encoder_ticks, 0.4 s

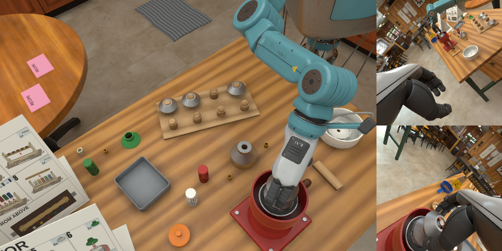R joints 71 36 -39 61 23 -85 54, 655 -446 213, 0 0 -100, 68 -73 0, 59, tips 15 10 124, 23 83 126, 7 84 126. L joints 103 66 -79 104 110 -71 -22, 474 262 336, 0 0 -100, -50 87 0, 28, tips 15 -26 124, 24 -68 125, 6 -68 125. Torso joints 315. Base. Camera 863 -625 788, -57 2 -82, 17 98 -10
2854,2457,1603,2742,2308,1077,2658,59,15,10,124,23,83,126,7,84,126,3215,2801,1153,3228,3299,1241,1801,28,15,-26,124,24,-68,125,6,-68,125,315,0,0,2048

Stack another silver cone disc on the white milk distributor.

2826,2453,1603,2733,2300,1107,2670,56,15,11,124,23,84,126,7,83,126,3215,2801,1153,3228,3299,1241,1801,28,15,-26,124,24,-68,125,6,-68,125,315,0,0,2048
